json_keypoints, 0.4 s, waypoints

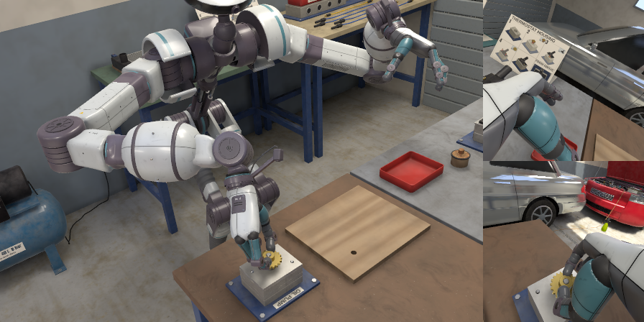R 856 -319 87, 28 22 -93, 66 -75 2, 10, tips 25 37 133, 27 80 137, 9 56 79. L 686 308 273, 46 -65 -61, -76 -64 12, 119, tips 21 13 152, 30 -130 154, 6 -130 154. Camera 1495 -694 810, -75 39 -53, 52 85 -11
{"right": {"points": [822.6, -346.3, 199.3, 845.8, -308.1, 86.9, 865.9, -330.8, 87.4], "thumb": [24.7, 37.5, 133.1], "index": [27.3, 80.2, 136.5], "middle": [8.5, 56.1, 78.9]}, "left": {"points": [631.0, 385.7, 345.7, 633.5, 263.3, 280.5, 738.6, 352.9, 264.5], "thumb": [21.3, 13.5, 151.9], "index": [29.9, -129.6, 153.6], "middle": [5.8, -130.1, 154.5]}}

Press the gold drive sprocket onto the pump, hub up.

{"right": {"points": [810.9, -357.1, 237.0, 832.1, -316.0, 124.7, 857.4, -344.5, 125.5], "thumb": [24.7, 30.3, 134.0], "index": [25.9, 87.2, 134.9], "middle": [8.5, 55.1, 82.9]}, "left": {"points": [630.8, 386.1, 345.5, 633.3, 263.7, 280.5, 738.3, 353.2, 264.4]}}
